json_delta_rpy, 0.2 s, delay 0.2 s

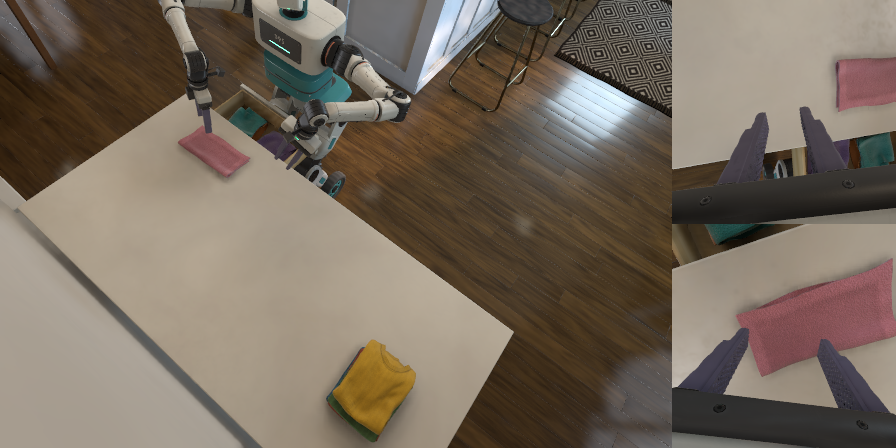R 498 -75 910, 11 1 -99, 43 90 6, 85. L 486 319 1002, 22 -30 -93, 6 -94 32, 40. Base. Camera 1099 901 2128, -42 -23 -88, -62 78 9

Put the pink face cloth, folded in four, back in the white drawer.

{"right": {"position": {"x": 1.9, "y": 11.8, "z": -5.3}, "rotation": {"roll": -0.6, "pitch": 1.5, "yaw": 5.0}}, "left": {"position": {"x": 0.1, "y": 8.6, "z": 5.4}, "rotation": {"roll": 3.2, "pitch": -1.0, "yaw": -6.3}}}
